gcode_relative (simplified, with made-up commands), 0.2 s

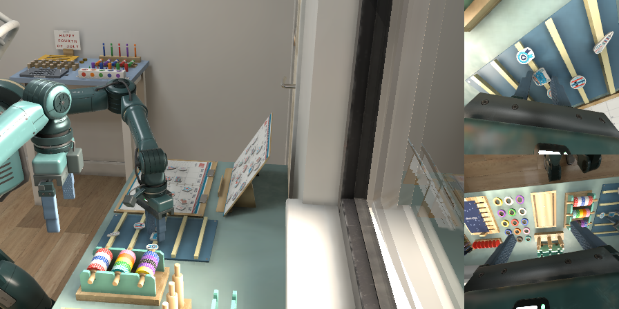R 316 -285 295, 0 0 -100, 0 100 0, 110. L 447 76 13, 0 0 -100, -60 80 0, 37. Base. Camera 576 -1168 795, 5 91 -41, 100 -5 2

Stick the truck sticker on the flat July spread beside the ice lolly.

T2 G91 G1 X-0.6 Y-0.8 Z3.2 A0.0 B0.0 C0.0 S33.6
